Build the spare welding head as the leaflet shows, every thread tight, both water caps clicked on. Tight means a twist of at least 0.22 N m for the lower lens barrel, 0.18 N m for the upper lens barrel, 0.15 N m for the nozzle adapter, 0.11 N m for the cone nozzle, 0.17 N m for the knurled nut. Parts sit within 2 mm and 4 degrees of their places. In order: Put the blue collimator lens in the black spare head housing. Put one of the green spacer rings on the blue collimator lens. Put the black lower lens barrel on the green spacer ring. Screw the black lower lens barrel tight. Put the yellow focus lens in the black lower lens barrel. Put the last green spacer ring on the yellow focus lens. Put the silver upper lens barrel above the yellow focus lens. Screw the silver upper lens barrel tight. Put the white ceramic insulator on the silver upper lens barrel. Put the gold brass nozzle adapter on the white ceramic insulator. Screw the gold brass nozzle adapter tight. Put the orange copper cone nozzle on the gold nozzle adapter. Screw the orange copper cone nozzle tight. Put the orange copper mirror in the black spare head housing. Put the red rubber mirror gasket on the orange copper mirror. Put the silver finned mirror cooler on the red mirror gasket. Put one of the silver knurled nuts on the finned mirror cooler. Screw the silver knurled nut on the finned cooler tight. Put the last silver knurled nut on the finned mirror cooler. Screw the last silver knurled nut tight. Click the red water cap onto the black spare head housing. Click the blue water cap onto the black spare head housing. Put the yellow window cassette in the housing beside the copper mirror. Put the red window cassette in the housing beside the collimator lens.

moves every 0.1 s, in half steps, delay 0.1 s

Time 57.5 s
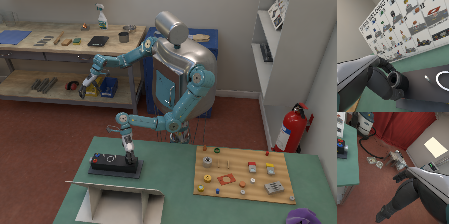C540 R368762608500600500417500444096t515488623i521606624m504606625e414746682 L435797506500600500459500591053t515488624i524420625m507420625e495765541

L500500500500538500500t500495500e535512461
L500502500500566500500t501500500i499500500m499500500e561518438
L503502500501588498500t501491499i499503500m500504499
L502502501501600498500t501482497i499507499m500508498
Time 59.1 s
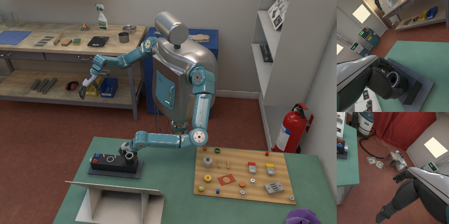C540 R368762608500600500417500444096t515488623i521606624m504606625e414746682 L435798506501600500584499446045t514483624i524424625m507423625e525751497

L500500500500606500500
L499500502500600500500
L499500502501564498500
hold
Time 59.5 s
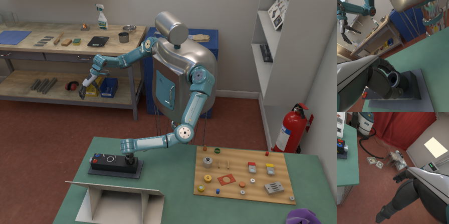C540 R368762608500600500417500444096t515488623i521606624m504606625e414746682 L435798506500600500525500403045t514483624i524424625m507423625e506745498

hold
hold
L499500502500496500500t501482497i499509499m499509498
L499500502500492500500t500494500i500503500m500503500
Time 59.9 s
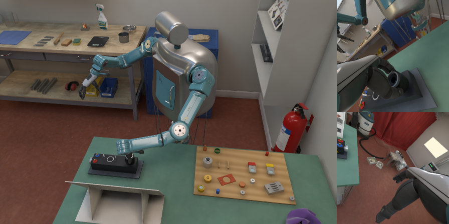C540 R368762608500600500417500444096t515488623i521606624m504606625e414746682 L435797506500600501515500401045t515483624i524424625m507423625e502743499

L500500500500486500500t500501500i500499500m500499500
L500500500500476500500t500501500i500498500
L500502500500448500500t501501500i500498500m500498500
L500502500500422500500t501501500i500497500m500497500
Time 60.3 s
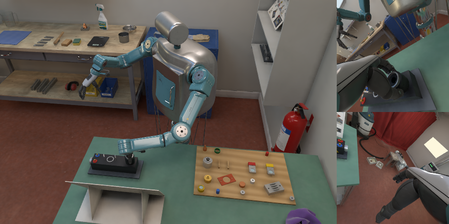C540 R368762608500600500417500444096t515488623i521606624m504606625e414746682 L435797506500600500525500403049t514486624i524422625m507422625e505745499

L503500500500406500500t501502500
L503498500500400500500
L500500500500400500500
L499500502499400502500t501500500
